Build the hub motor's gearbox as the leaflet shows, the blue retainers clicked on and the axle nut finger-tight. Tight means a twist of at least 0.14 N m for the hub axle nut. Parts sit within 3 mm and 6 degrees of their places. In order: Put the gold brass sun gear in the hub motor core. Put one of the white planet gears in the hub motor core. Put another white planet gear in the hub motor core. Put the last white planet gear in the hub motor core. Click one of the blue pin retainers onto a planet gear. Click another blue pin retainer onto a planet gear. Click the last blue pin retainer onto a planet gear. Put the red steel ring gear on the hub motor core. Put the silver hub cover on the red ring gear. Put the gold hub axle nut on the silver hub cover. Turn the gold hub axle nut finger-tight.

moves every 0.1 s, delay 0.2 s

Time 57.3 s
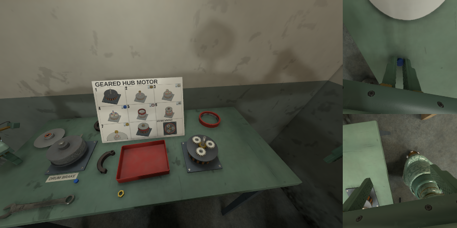C539 R598565268500600500522500402110e638535214 L334617312500600500591500458013e364546247

L503451499500503500500
L512450499499504500500
L524455497499504500500
L538469495499503500500
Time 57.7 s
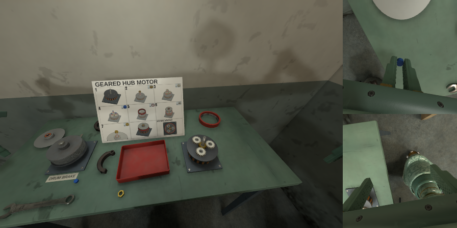C539 R598565268500600500522500402110e638535214 L337599311500600501589500454013e363546243

L548483494499503499500
L553494493499504499500e500505487
L555499493500504499500e500505490
L556500493500503499500e500503493
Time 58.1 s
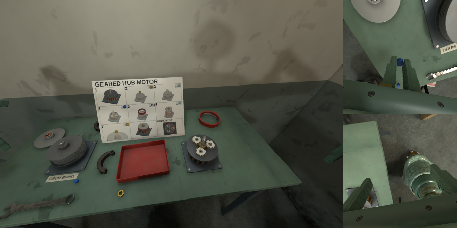C539 R598565268500600500522499402110e638535214 L355589309499600500586501449013e363547238

L557500493500503498500
L556500492499504498500
L555500492499504499500
L556500493499504499500
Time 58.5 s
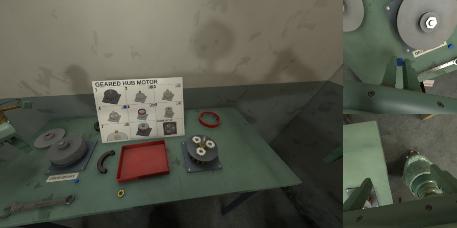C539 R598565268500600500522500402110e638535214 L378590306499600500584501445013e363547236

L557500493500503499500e502496516
L557500493500503499500e501496521
L556500494500504499500
L556500495499504498500
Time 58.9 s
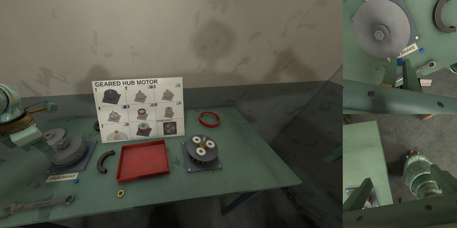C539 R598565268500600500522500402110e638535214 L401589303499600501581501441013e363544242

L557500496499503498500
L556501497500503499500
L557500498500504499500
L557500499500504499500e524483554
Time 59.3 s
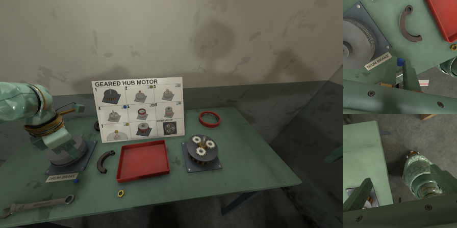C539 R598565268500600500522500402110e638535214 L424589302500600500578501437013e366540259

L556500500499504499500
L556500501500503499500
L556500502500503499500
L556500504500504499500
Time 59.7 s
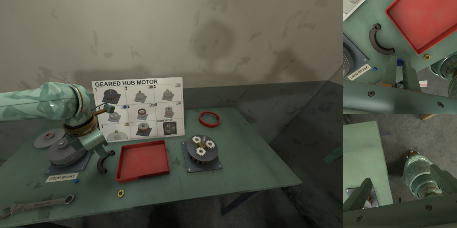C539 R598565268500600500522500402110e638535214 L448590302500600500574500433013e378533281

L556500504500504499500
L556500505500503499500
L556500506500503499500
L556500507500504499500
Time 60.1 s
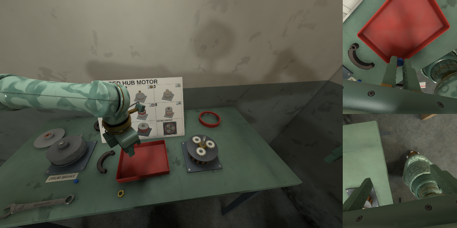C539 R598565268501600500522500402110e638535214 L471589304500600500571500429013e399528300

L555501507500504499500
L555501506500503499500
L556500506500503499500
L556500506500504499500
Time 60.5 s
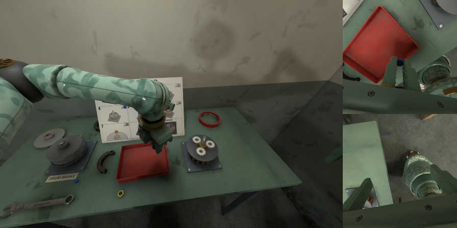C539 R598565268500600500522500402110e638535214 L494590307500600500567500426013e422527310

L555500506500504499500
L555501506501503499500
L553502506501503499500
L543504505501503499500
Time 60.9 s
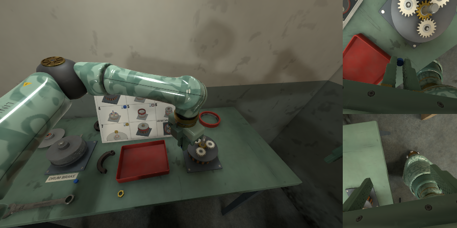C539 R598565268500600500522500402110e638535214 L517590310500600499563500422013e445527312

L531506504500503499500
L516507502500502499500
L506505500
hold
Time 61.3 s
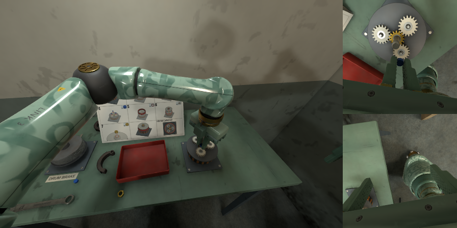C539 R598565268500600500522500402110e638535214 L531592311500600499560499420013e458530310

hold
hold
L499500500
L499501500
L499508499
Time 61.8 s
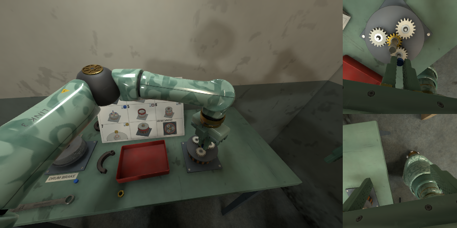C539 R598565268500600500522500402110e638535214 L531592311501600500560499420013e459530310

L499515499
L499515499
L499511499
L499508500
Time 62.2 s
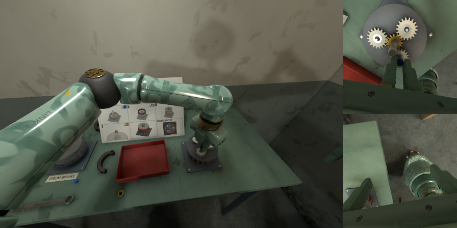C539 R598565268500600500522500402110e638535214 L531597311501600499560499420013e459534311

L500506500
L500505500
hold
hold
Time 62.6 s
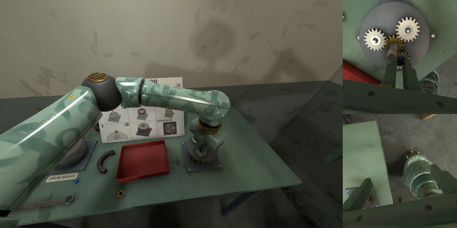C539 R598565268500600500522500402110e638535214 L531600312501600500560499420013e459535311

L500506499
L500510499
L500511499
hold
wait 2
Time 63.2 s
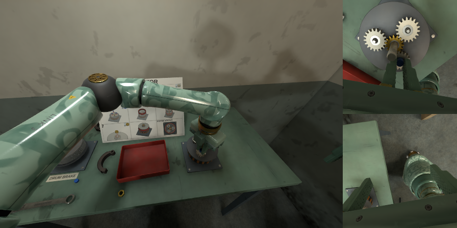C539 R598565268500600500522500402110e638535214 L531600312501600500560500420013e459536311

L500503499
L500498499
L500497499
hold
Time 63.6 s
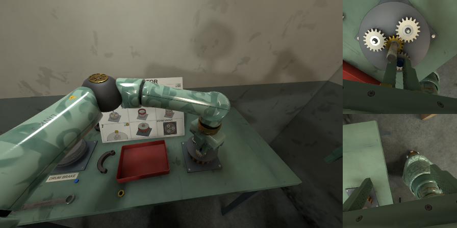C539 R598565268500600500522500402110e638535214 L531600311501600500560499420013e459535311

hold
hold
L500501500
L500503500
hold
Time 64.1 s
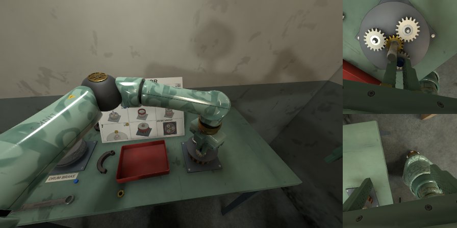C539 R598565268500600500522500402110e638535214 L531600311501600500560499420013e459535311

hold
L500501499500500500510
L500501499500500500509
hold
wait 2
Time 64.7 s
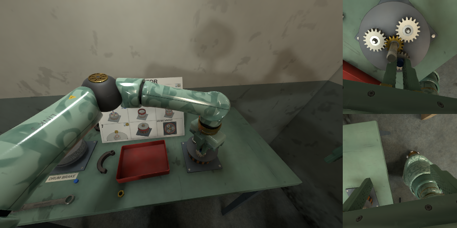C539 R598565268500600500522500402110e638535214 L531600311501600500560499420015e459535311

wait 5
L499500500
hold
hold
hold
L500493500
L500487500500500501500
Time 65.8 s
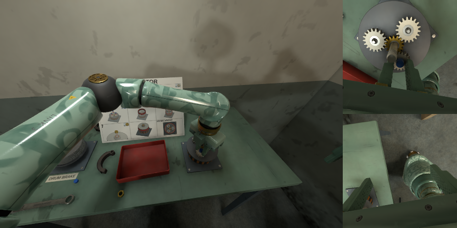C539 R598565268500600500522500402110e638535214 L531601311501600500560499420022e458536311

L500490500
hold
hold
L500499500500500500478
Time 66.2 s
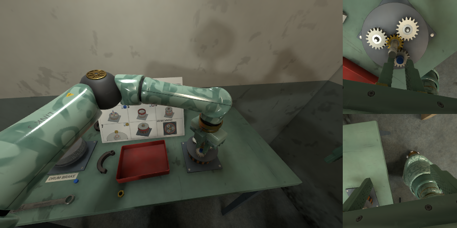C539 R598565268500600500522500402110e638535214 L531597311500600500560500420022e459533311

hold
hold
hold
L499501499
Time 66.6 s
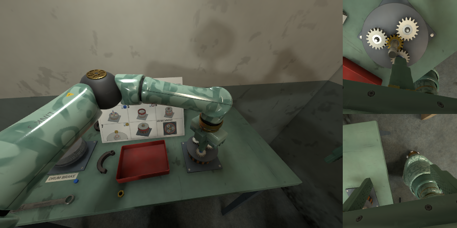C539 R598565268500600500522500402110e638535214 L531597311500600500560500420000e459533311

L499503499
L499506500
hold
L500503500
hold
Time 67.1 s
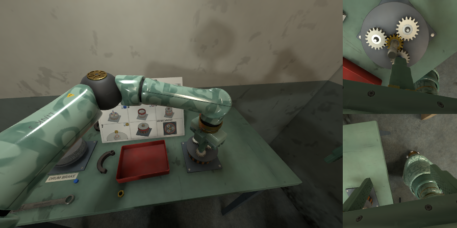C539 R598565268500600500522500402110e638535214 L531598311500600500560500420000e459534311

hold
L500506500
L500510500
L499513500
L499516500
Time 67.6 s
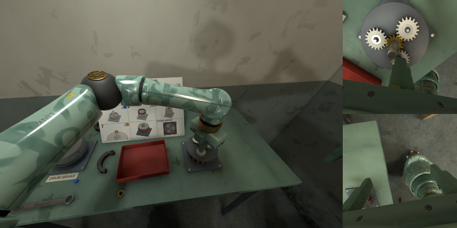C539 R598565268500600500522500402110e638535214 L531598312500600500560500420000e459534311

L500516500
hold
hold
L500503500
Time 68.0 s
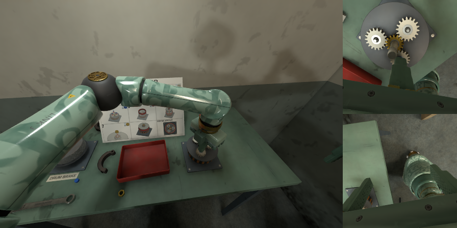C539 R598565268500600500522500402110e639535214 L531599312500600500560500420000e459535312

L496491500
L481483498500498500500e480489503
L463481494501495500500e464486504
L450490493500493500500
L446498494499493500500
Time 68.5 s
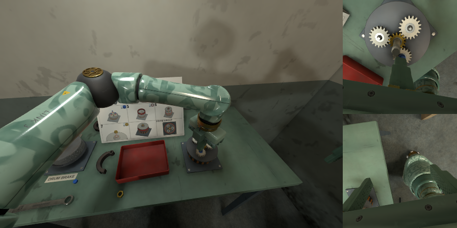C539 R598565268500600500522500402110e638535213 L525594311500600500561500421000e451530312

L445503494499494500500
L444503493500494500500
L443502493500494501500
L443502493499494501500
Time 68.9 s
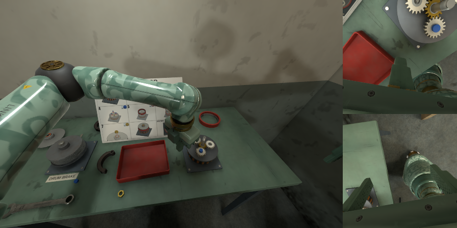C539 R598565268500600500522500402110e638535213 L503594309501600500569500427000e428529311

L444503493499494501500
L444503493499493501500
L444503493500493501500e445509472
L444503493500494500500
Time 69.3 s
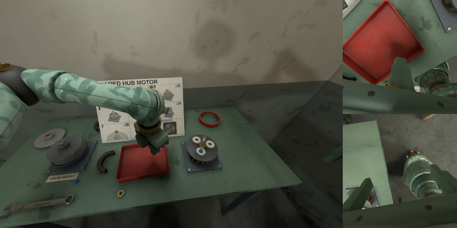C539 R598565268500600500522500402110e638535214 L480595306500600500575500434000e405529303

L444503493499494500500
L443502493499494501500
L443502493500494501500
L444503494500494501500
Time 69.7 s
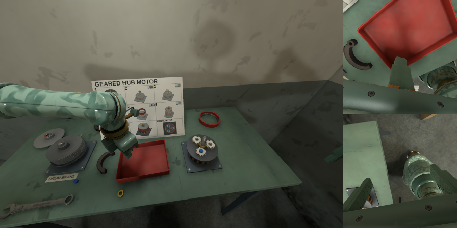C539 R598564268500600500522500402110e638535213 L456596303501600500581499441000e382534286

L444503494500493501500
L444503493499493501500
L445503490500494501500
L446503486500494501500
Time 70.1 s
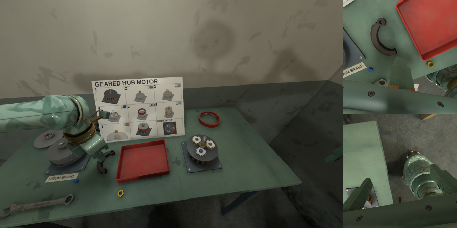C539 R598565268500600500522500402110e638535214 L433597301501600500586499449000e368540262

L446503482500494501500
L447503481500494501500e494514440
L447503480500494501500e500515443
L447503479499493501500e504514447
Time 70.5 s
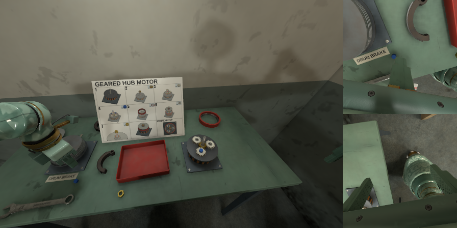C539 R598565268500600500522500402110e638535214 L410599295501600500590500457000e363546236

L447503478499493500500e508513452
L447503478500494500500e510513458
L448503479500494501500e511512464
L448503479500494501500e511510471
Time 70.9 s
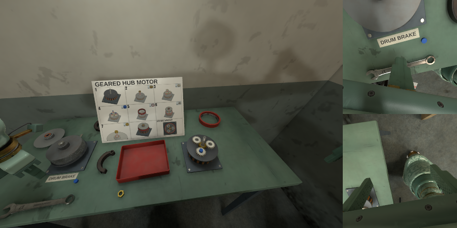C539 R598565268500600500522500402110e638535214 L388600286501600500594499466000e366552215

L447503479500494501500e510509476
L447503478500494501500e509508483
L447503478499493501500e507509488
L447503478499493501500e506509491
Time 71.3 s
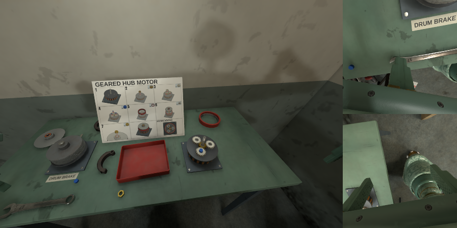C539 R598565268500600500522500402110e638535214 L366601278501600500597500474000e370556205

L448506479500494501500e504509496
L451509480500494501500e503511500
L465515485500494501500e503514502
L479519491500495501500e503515503
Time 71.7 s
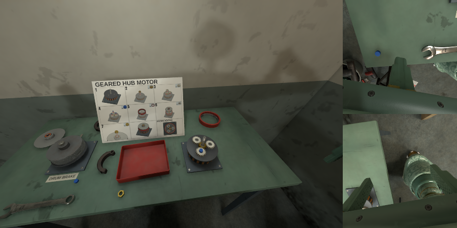C539 R598565268500600500522500402110e638535214 L344604269501600500599499483000e372560203

L490515496
L497507499
hold
hold
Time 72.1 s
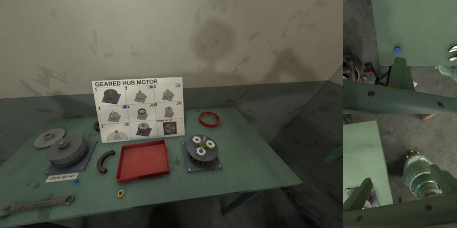C539 R598564268500600500522500402110e638535214 L336610266500600500599500489000e373564204

hold
L505487509
L511474518
L516465525500499500500e488475513
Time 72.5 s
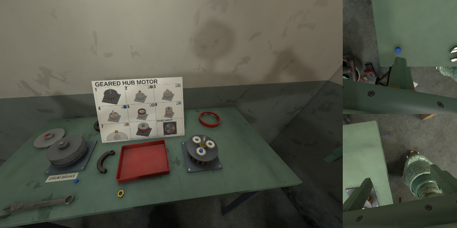C539 R598564268500600500522500402110e638535214 L336610266500600500599500489000e372563204

L517462526e488476516
L515467523
L511476517
L506487510
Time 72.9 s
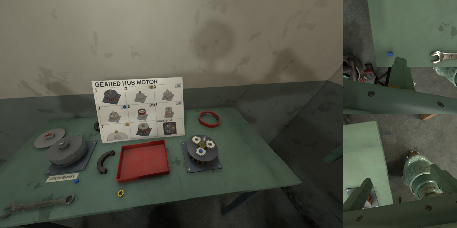C539 R598565268500600500522500402110e638535214 L343595276499600500599501489000e368553210

hold
hold
hold
L493511491500501500530
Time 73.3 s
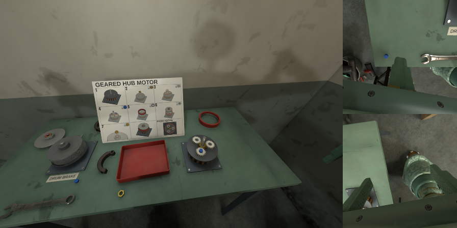C539 R598565268500600500522500402110e638535214 L345591280500600500599500489000e367550212

L486523483e505517490
L481532477e509525488
L480535476500501500500e510526488
L485531480e509524492
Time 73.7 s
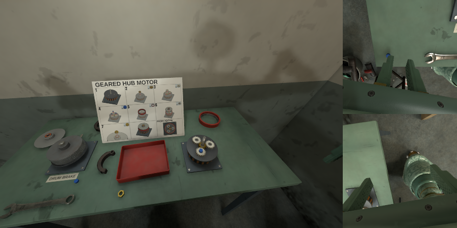C539 R598565268500600500522500402110e638535214 L341597275500600500599500488030e369556208

L490524486
L495515494500500500500
L498507498
hold
